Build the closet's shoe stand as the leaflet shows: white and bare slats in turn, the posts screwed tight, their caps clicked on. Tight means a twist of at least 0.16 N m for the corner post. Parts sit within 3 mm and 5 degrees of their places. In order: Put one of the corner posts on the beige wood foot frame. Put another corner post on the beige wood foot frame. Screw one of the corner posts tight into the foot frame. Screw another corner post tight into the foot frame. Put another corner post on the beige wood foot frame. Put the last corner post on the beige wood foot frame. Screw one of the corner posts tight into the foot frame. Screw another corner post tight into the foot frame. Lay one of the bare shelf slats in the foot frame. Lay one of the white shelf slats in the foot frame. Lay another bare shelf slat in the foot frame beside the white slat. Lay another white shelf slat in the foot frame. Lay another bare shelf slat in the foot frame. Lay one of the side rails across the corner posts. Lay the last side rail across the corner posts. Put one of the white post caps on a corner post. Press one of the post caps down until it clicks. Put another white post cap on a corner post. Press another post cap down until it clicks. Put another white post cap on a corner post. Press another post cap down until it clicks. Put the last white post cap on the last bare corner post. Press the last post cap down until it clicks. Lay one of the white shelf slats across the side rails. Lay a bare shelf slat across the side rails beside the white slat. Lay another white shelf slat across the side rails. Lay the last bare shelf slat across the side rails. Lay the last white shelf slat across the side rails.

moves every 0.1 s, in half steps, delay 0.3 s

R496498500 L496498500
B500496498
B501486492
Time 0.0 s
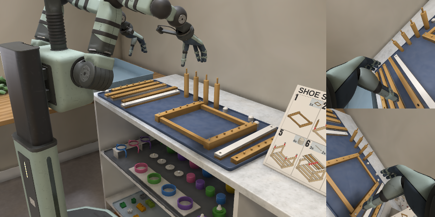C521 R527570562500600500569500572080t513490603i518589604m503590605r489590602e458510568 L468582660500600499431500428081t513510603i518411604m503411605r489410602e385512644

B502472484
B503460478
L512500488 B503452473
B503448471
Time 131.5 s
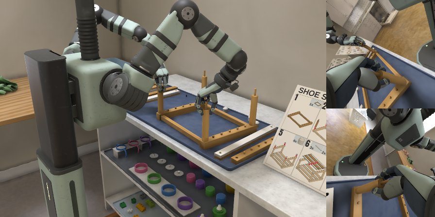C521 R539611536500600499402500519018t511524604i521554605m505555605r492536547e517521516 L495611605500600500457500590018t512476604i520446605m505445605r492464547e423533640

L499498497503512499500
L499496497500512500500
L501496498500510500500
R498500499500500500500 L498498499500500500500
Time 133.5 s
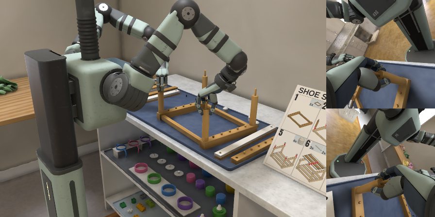C521 R539611536500600499405500530017t513524604i521554605m505555605r492536547e517521513 L496611605500600500499500600018t514476604i520446605m504445605r492464547e434531634

R499500497
hold
R498500496500504500500 L499496497500504500500
R499500497500510500500 L500496500500510500500
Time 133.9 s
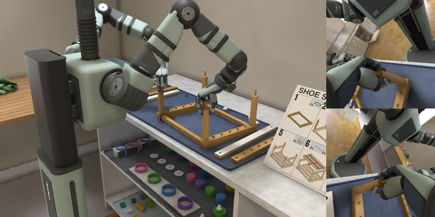C521 R539611537499600499404500530017t513524604i521554605m505555605r492536547e518521513 L496611605500600500495500600018t514476604i520446605m504445605r492464547e433532635

R499500497500512500500 L500496500500516500500
Rt509528488i496483493 L500496500502518501500
R498500499501504498500 L500496500502516501500t497472488i498515495
L498498499500516500500
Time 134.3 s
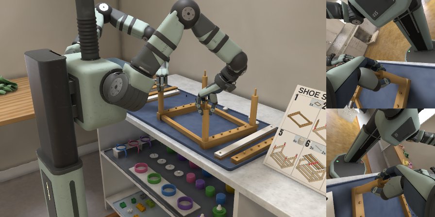C521 R539611536499600499406500533017t513524604i521554605m505555605r492536547e518521512 L496611605500600500500500600018t514476604i520446605m504445605r492464547e434531634

R498500499500502500500 L498498499500516500500
L498498499500512500500
L499498497500508500500
L499498497500506500500
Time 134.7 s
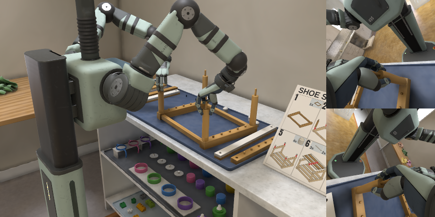C521 R539611536499600499406500535017t513524604i521553605m505555605r492536547e517520512 L496611606500600500513500599017t515475604i521446605m504445605r492464547e437531632

L498498499500506500500t495472487i497515494
L498498499500508500500
L499498497500508500500
L499498497500506500500
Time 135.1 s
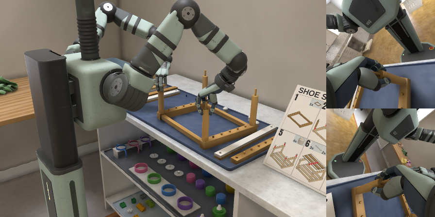C521 R539611536499600499406500535017t513524604i521553605m505555605r492536547e517520512 L496611606500600500518500598017t515475604i521446605m504445605r492464547e439531631

R498500499500500500500 L498498499500500500500
Lt494472487m501513494
hold
Rt510529487i496482493
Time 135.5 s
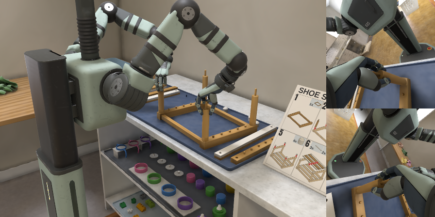C521 R539611536499600499406500535017t513524604i521553605m505555605r492536547e518521512 L496611606500600500521500598017t515475604i521446605m504445605r492464547e439530630

hold
Lt495474489i497514495
L498498499500496500500t496487496i498507498m501506498
L498498499500486500500t499500500i501500500m500500501
L498498499500480500500t500501500i500499500m500499500
L499498497500478500500
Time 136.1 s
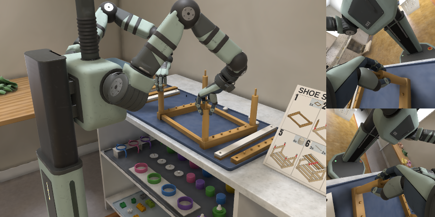C521 R539611536499600499406499535017t513524604i521553605m505555605r492536547e518521512 L496611606500600500519500598017t515475604i521446605m504445605r492464547e439531631

R499500497500506500500 L499498497500484500500i499499500m500499499
R499500497500512500500 Lt500500499i500499500m500499500
R499500497500512500500 Lt500504500i500495500m500496500r500500501
Lt499505500r500501504
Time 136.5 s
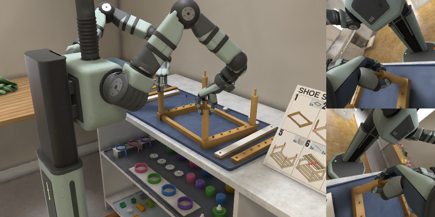C521 R539611537499600499406499535017t513524604i521553605m504555605r492536547e518520512 L496611606500600499505501600022t515478605i521444605m504444605r492464547e435531634

Lt498504500i499497500m501498500r500502505
Lt498501500m501499500r500502505
Lr500501504
Lr500500503
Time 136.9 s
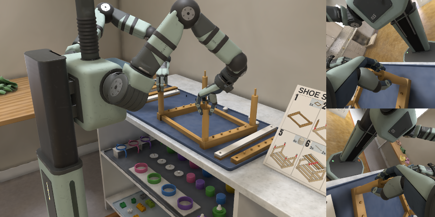C521 R539611537499600499408499540017t513524604i521553605m504555605r492536547e517520511 L496611605500600499503501600030t514482604i521440605m504440605r492465549e435531634

hold
Lr500500501
Lr500500501
hold
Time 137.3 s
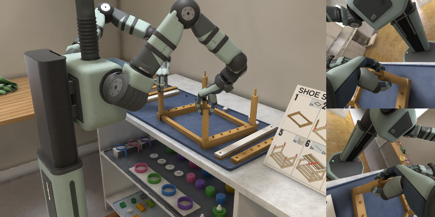C521 R539611537499600499408499540017t513524604i521553605m504555605r492536547e517520511 L496611606500600499503501600030t513482604i520439605m505440605r492466555e435531634

hold
L499498497
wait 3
Lt500501500i500498500
Lt500507501i500491502m500495501r500501505
Lt500517501i499482501m500485501r499500522
Lt500523500i498476499m499477501r498478542
Lt500521498i498483498m498477499r498447539
Li498490498r499446522
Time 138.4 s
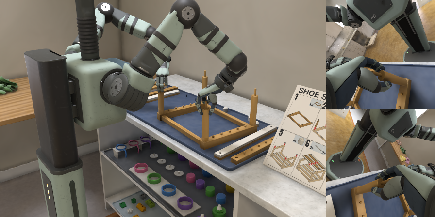C521 R539611537499600499408499540017t513524604i521553605m504555605r492536547e517520511 L496611605500600499503501600046t513489605i520430607m505434606r492468564e435531634

Lr500469504
Lr500488498
Rt510526489i496485494m501489496 Lr500495499
Rt509524491i497488496m501490496
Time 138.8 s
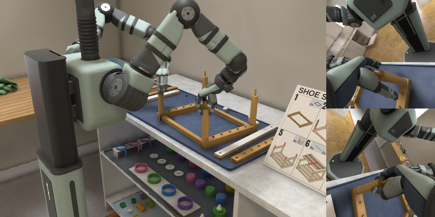C521 R539611537499600499408499540017t513524604i521553605m504555605r492536547e517520511 L496611605500600499503501600081t513509604i518412605m503412605r490418604e435531634

Rt507513497i498497500m500494498r500498504 Lr500498500
Rt502494502i498517502m500509501r500496524
Rt494469501i499529500m500523501r498518549
Rt494467500i499530498m499526500r496550549
